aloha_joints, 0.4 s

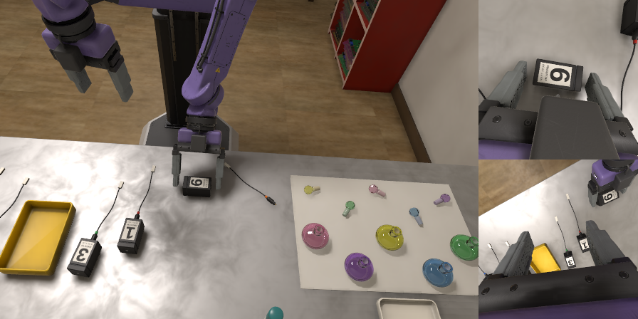R joints 134 -7 21 56 26 -97 65, 589 -57 263, -7 10 -99, 26 96 8, 76. L joints 123 -4 18 96 40 29 -52, 629 111 28, 68 -1 -73, -2 -100 0, 88. Torso joints 711. Camera 1052 163 682, -60 6 -80, -2 100 8
[2.138, -0.069, 0.316, 1.682, 0.693, 0.500, -0.903, 0.93, 2.346, -0.127, 0.374, 0.984, 0.450, -1.686, 1.136, 0.81, 0.711]

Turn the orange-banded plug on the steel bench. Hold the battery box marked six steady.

[2.291, -0.020, 0.345, 1.802, 0.901, 0.483, -1.056, 0.93, 2.168, -0.151, 0.346, 0.885, 0.583, -1.587, 1.443, 0.70, 0.712]
